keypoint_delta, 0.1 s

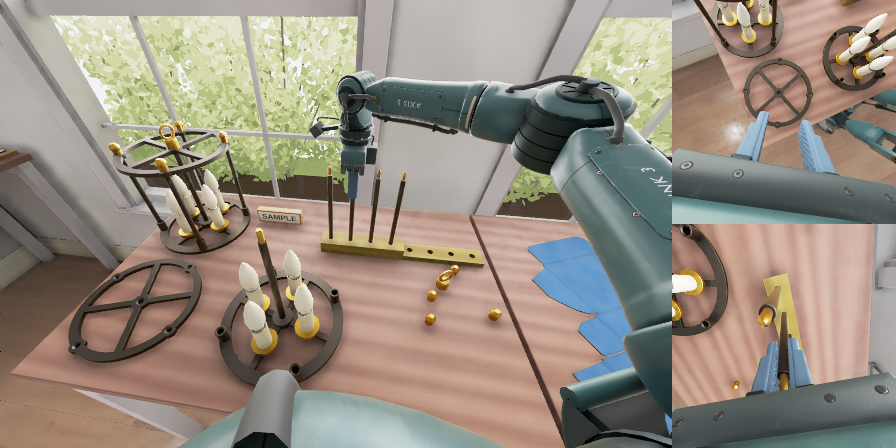R 39 322 489, 0 100 1, 13 -1 99, 11. L -512 162 245, 30 91 30, 72 -1 -69, 37. Base. Camera 517, 0 66 75, 100 0 0

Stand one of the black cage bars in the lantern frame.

R500479500501500504499500496 B500500500
